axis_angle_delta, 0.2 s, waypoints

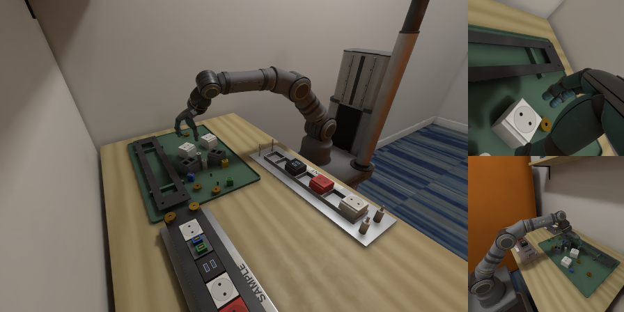R 603 -125 94, -1 0 -100, 50 -87 -1, 63, tips 12 2 104, 18 77 105, 3 77 105. Base. Camera 790 554 453, -40 -73 -55, -87 50 -3

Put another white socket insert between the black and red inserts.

position: 0.8 -1.8 -0.3; rotation: -0.13 -0.07 -0.99 3.6; gripper: 6.3; thumb: 0.0 0.0 0.0; index: 0.0 0.0 0.0; middle: 0.0 0.0 0.0
base: 0.0 0.0 0.0
